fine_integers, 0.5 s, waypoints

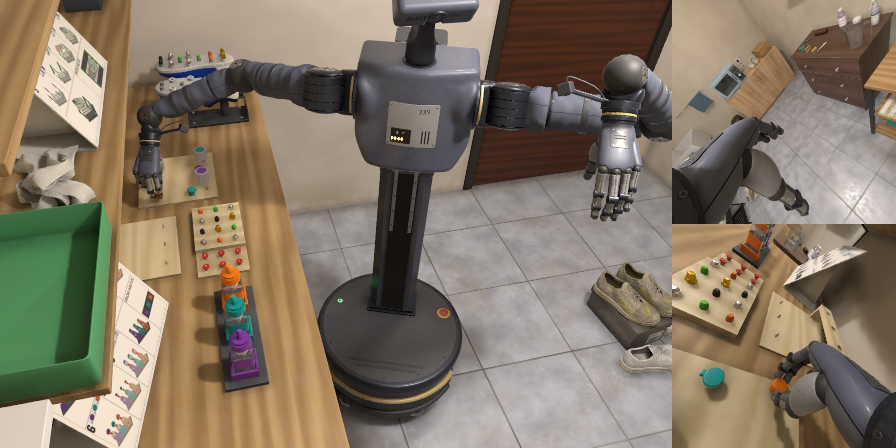R 66 -738 47, 4 0 -100, 99 14 4, 16, tips 15 30 124, 24 60 126, 7 62 125, -10 40 61, -21 40 55. L 421 354 471, 0 0 -100, -100 0 0, 96, tips 15 12 123, 21 -106 124, 4 -106 125, -13 -107 122, -28 -104 102. Base. Camera 1352 -9 1184, -73 -10 -68, -15 99 1
6595,-73808,4748,20457,23483,453,1618,1459,3010,12413,2428,6043,12585,671,6213,12544,-984,4011,6140,-2071,3959,5539,42073,35373,47104,22218,-22203,-8,9600,1505,1202,12308,2108,-10566,12423,400,-10620,12530,-1252,-10690,12154,-2812,-10437,10222,0,0,0

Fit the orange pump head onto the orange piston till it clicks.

12596,-67735,9107,17346,25807,99,121,1579,4227,12077,2281,5290,12361,639,5614,12329,-978,4102,5681,-2117,4060,5221,42062,35416,47094,22215,-22203,-1,9600,1505,1202,12308,2108,-10566,12423,400,-10620,12530,-1252,-10690,12154,-2812,-10437,10222,-1,-6,-1
